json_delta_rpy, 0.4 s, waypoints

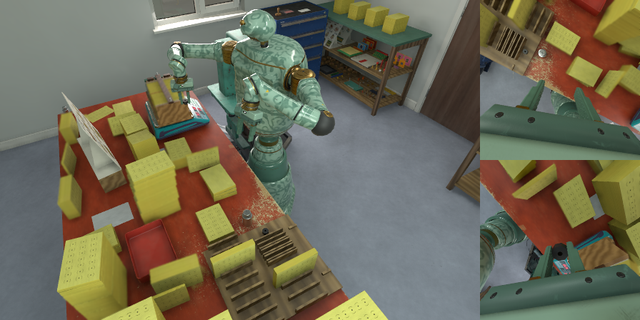R 375 -260 339, 0 0 -100, 81 -59 0, 27. L 409 242 410, 25 0 -97, 0 -100 0, 58. Base. Camera 1045 955 1156, -47 -56 -68, -74 67 -4

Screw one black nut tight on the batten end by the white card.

{"right": {"position": {"x": 0.0, "y": -22.6, "z": -0.1}, "rotation": {"roll": 0.2, "pitch": -0.1, "yaw": 20.9}, "grip": 0.00}, "left": {"position": {"x": -0.2, "y": -0.5, "z": 0.2}}, "base": {"forward": -0.1, "left": -0.2, "turn_left": 0.0}}
